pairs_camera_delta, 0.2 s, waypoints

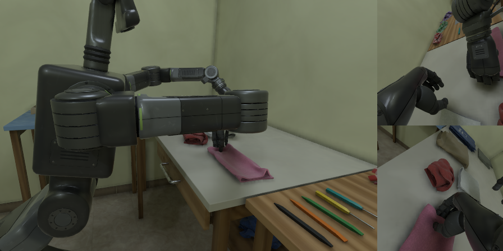R 127 95 897, 0 99 14, -29 -13 95, 15, tips 15 30 125, 21 60 126, 4 61 125, -12 61 122, -28 63 109. L 198 -47 1006, 4 98 21, -82 -9 56, 28, tips 15 -25 124, 21 -68 125, 4 -69 125, -12 -69 122, -28 -71 109. Base. Camera 1139, 4 -96 -26

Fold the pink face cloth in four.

R: position x=+0 y=+3 z=-2 rotation rx=-0.9 ry=+0.1 rz=-0.3 grip=-15 thumb thumb_x=+0 thumb_y=+6 thumb_z=+0 index index_x=+0 index_y=-7 index_z=+0 middle middle_x=+0 middle_y=-5 middle_z=+0 ring ring_x=+0 ring_y=-6 ring_z=+0 little little_x=+0 little_y=-5 little_z=+0 | L: position x=+0 y=+0 z=+0 grip=+1 thumb thumb_x=+0 thumb_y=+1 thumb_z=+0 index index_x=+0 index_y=+0 index_z=+0 ring ring_x=+0 ring_y=+0 ring_z=+0 little little_x=+0 little_y=+0 little_z=+0
